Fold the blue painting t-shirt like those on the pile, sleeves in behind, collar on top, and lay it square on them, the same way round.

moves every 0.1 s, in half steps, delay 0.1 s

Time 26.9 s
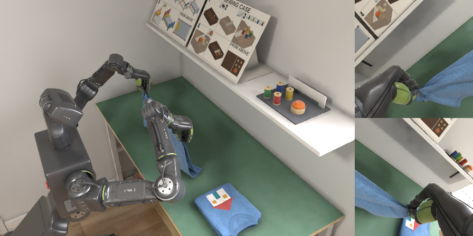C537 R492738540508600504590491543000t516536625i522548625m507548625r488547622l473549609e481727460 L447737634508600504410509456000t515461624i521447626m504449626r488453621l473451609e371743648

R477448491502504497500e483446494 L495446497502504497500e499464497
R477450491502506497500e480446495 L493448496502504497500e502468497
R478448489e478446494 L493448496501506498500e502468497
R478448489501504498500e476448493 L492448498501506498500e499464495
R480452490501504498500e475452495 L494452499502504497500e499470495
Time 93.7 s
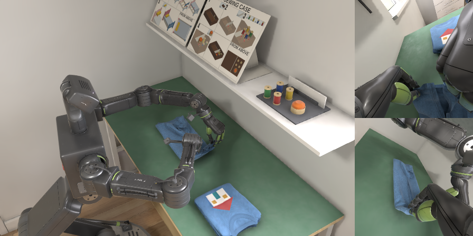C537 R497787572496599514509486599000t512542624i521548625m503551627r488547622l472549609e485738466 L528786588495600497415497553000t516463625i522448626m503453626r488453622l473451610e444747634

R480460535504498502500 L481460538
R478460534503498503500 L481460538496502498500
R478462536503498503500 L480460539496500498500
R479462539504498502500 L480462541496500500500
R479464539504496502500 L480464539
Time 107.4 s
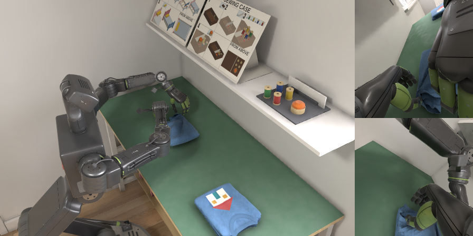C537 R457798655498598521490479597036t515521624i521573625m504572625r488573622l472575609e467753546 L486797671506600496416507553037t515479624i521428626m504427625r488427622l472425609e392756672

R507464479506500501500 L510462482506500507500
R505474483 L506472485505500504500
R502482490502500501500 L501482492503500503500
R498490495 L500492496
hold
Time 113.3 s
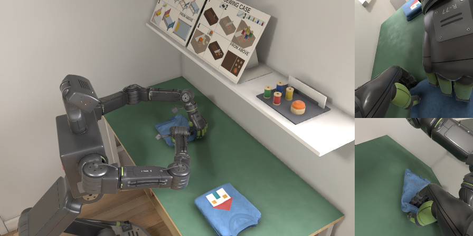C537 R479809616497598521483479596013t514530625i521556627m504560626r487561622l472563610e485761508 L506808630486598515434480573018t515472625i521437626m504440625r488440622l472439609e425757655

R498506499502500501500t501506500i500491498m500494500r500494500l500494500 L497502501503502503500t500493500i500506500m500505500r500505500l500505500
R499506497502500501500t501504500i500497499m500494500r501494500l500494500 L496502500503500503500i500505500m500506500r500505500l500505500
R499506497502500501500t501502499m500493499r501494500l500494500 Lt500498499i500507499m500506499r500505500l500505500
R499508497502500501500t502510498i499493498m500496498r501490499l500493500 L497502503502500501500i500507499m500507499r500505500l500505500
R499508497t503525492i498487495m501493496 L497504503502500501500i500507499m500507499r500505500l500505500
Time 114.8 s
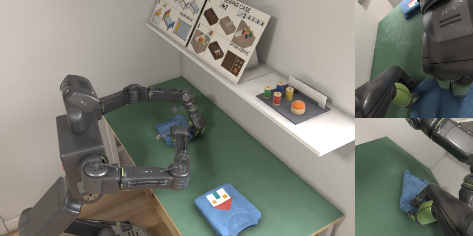C537 R478808616497597522483478596003t514534625i521551626m504553625r488550622l472549610e485762508 L505807631485597517435477573002t515466624i521448626m501450626r488453622l472451609e426756655

R492466503494500499500 L496466505495500496500t505462482
R491460505494500499500e502466514 L496460505495500496500
R490454507492500499500 L497454507494500493500
R490454507492500499500 L498454510494500493500t505461481i497523488
R490456507492502499500 L496456509493500495500
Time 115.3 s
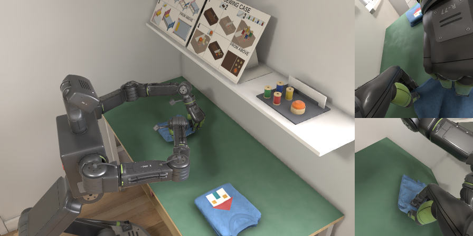C537 R477799618497599515482484597003t514534625i521551626m504553625r488550622l472549610e486754512 L504798633490599512434485574002t515466624i522449626m501450627r488453622l472451609e423754658

R491460505492502499500 L497460507495500496500
R495470502 L498470505497500497500i497524488
R496480500498500499500 L499480502497500497500
R496490498498500499500 L500490500
hold
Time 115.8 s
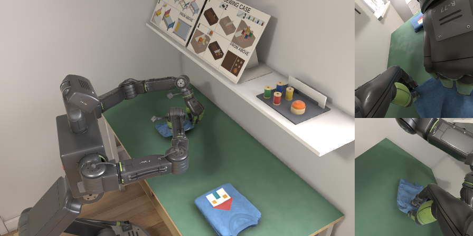C537 R476791620499599511483489598003t514534625i521551626m504553625r487550622l472549610e485747516 L504790635493599508434490574001t515465624i522448626m501450627r488453622l472451609e421752659

hold
R493478501 L496476505500498500500
R489456506497500501500 L492454509498498499500
R486444507496500500500 L489444510497498497500e490476509
R485446509 L489446510497498497500e490472509
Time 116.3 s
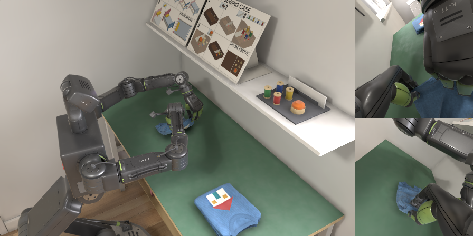C537 R475785621498600509483491598003t514533625i521551626m504553625r487550622l472549610e485745518 L503784636494600506433491574001t515465624i522448626m501450627r488453622l472451609e420750660

R487446510496500498500 L491446511497500497500e496478505
R488446508 L491446511497500497500e494484504
R487446505496500500500 L492446509497498497500e496480505
R488446503e489462515 L490446507497498497500
R487448501498500499500e489454510 L490448502
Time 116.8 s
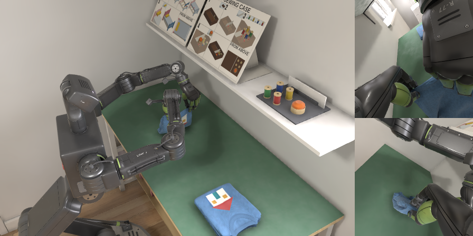C537 R472771624499600505482495598003t514534625i521551626m504553625r487551622l472549610e482736523 L500770639497600503432496573001t515465624i522448626m501450627r488453622l472451609e417744662

R486450496496500498500e487448510 L489448500498498499500
R485450494e487448505 L491450496499498497500
R486452492497498501500e486450502 L489452495
R487452490497498501500 L490452493499498497500
R487452490496500498500 L490452493
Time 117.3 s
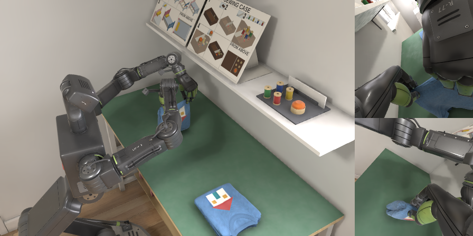C537 R469758623499600502481497598003t514534625i521551626m504553625r487551622l472549610e479722524 L497757639499600501431498573001t515465624i522448626m501450627r488453622l472451609e416738663

R487452490496500498500e485464504 L490452493498498499500
R488454488e484458497 L491454490
R490460483e490466493 L491460485
R493464477499498502500e496478489 L493464482500498500500
R492466474e499484488 L494466478
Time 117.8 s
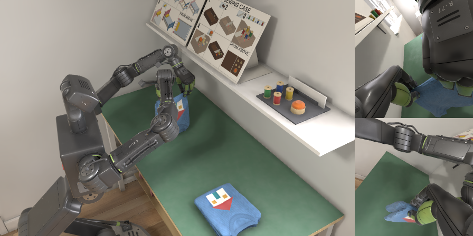C537 R467747620500600500481500598003t514534625i521551626m504553625r487551622l472549610e476713523 L495746636500600500431500572001t515465624i522448626m501450627r488453622l472451609e416734662

R492468474 L495470476500498500500
R492468474500500500500 L495468476501496498500
R492468473 L495468476
R492472474500498500500 L496472479500498500500
R494476478 L497476481
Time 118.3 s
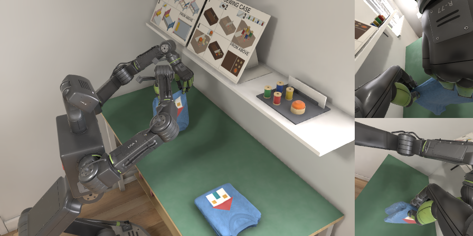C537 R465739614500600500480500598003t514534625i521551626m504553625r487551622l472549610e476709518 L493738630500600500429500570001t515465624i522448626m501450627r488453622l472451609e417730661

R496482485 L497484488500498500500
R493488490 L499490493
R494494493 L500492496
hold
hold
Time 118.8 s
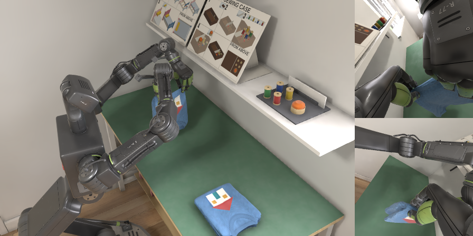C537 R465736612500600500479500598003t514534625i521551626m504553625r487551622l472549610e476707516 L493735628500600499428500570001t515465624i522448626m501450627r488453622l472451609e418728660

hold
hold
hold
hold
hold
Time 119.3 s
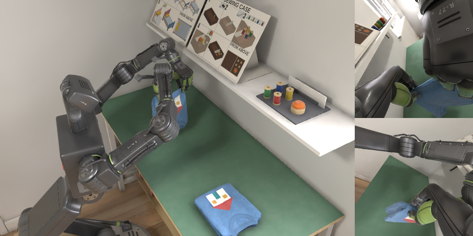C537 R465736612500600500479500598003t514534625i521551626m504553625r487551622l472549610e476707516 L493735628500600499428500570001t515465624i522448626m501450627r488453622l472451609e418728660

hold
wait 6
B500496500
B500489500
R499496493 B501479500
B502470500
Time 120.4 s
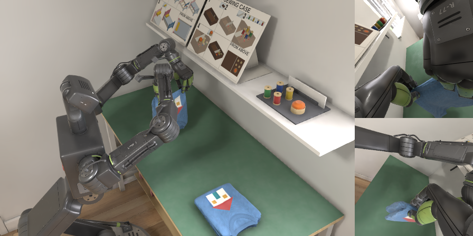C537 R466736610500600500479500598003t514534625i521551626m504553625r487551622l472549610e477707514 L493735626500600499428501570001t515465624i522448626m501450627r488453622l472451609e418728658

B502461500
B502453500
B502447501
B502442501
B502437501
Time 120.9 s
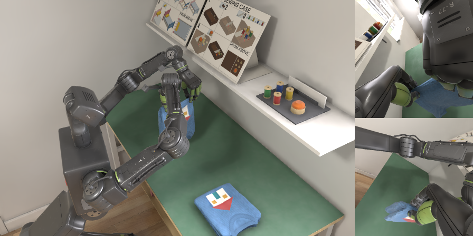C537 R475736587500600500479500598003t514534625i521551626m504553625r487551622l472549610e485707493 L503735603500600499428500570001t515465624i522448626m501450627r488453622l472451609e427728638

B503434500
B503432500
B503431500
B503433501
B503434501
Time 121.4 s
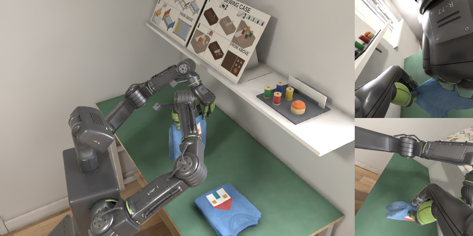C537 R488736552500600500479500598003t514534625i521551626m504553625r487551622l472549610e498707460 L516735568500600499428500570001t515465624i522448626m501450627r488453622l472451609e439728604

B502438500
B502443500
B502449500
B502455501
B501463501
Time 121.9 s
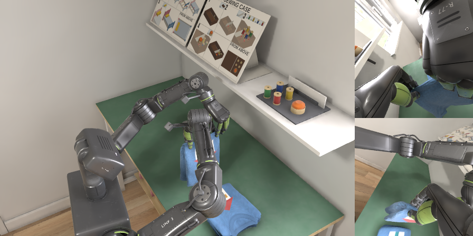C537 R499736522500600500479500598003t514534625i521551626m504553625r487551622l472549610e510707430 L527735539500600500428500569001t515465624i522448626m501450627r488453622l472451609e451728573

B501471500
B501480500
B501489500
hold
hold
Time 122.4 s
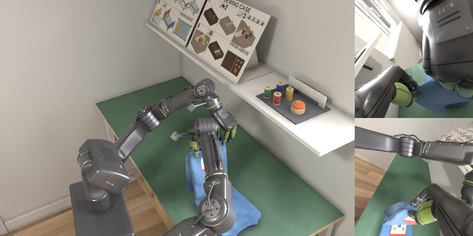C537 R504736511500600500479500598003t514534625i521551626m504553625r487551622l472549610e515707417 L532735528500600500428500569001t515465624i522448626m501450627r488453622l472451609e456728560

L498500504
hold
hold
hold
hold
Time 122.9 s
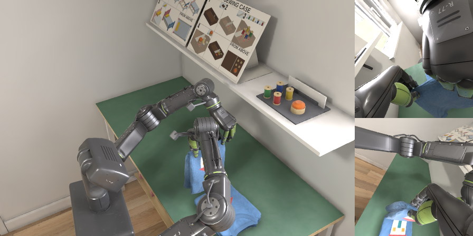C537 R503736512500600500479500598003t514534625i521551626m504553625r487551622l472549610e515707417 L531735529500600499428500569001t515465624i522448626m501450627r488453622l472451609e456728560

hold
hold
R499498497 L499498497
hold
hold
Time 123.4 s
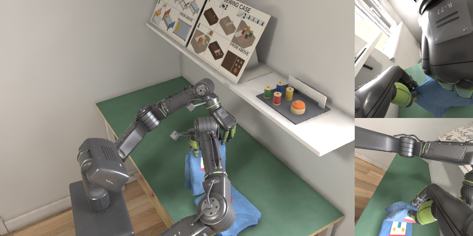C537 R504736512500600500479500598003t514534625i521551626m504553625r487551622l472549610e515707417 L531735528500600499428500569001t515465624i522448626m501450627r488453622l472451609e456728560

hold
hold
hold
hold
hold
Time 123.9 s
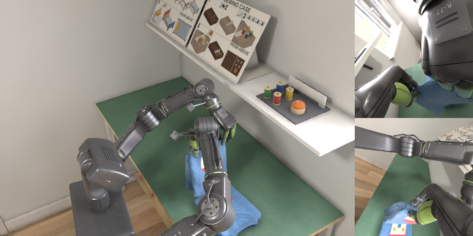C537 R504736512500600500479500598003t514534625i521551626m504553625r487551622l472549610e515707417 L531735528500600499428500569001t515465624i522448626m501450627r488453622l472451609e456728560

hold
hold
hold
hold
hold
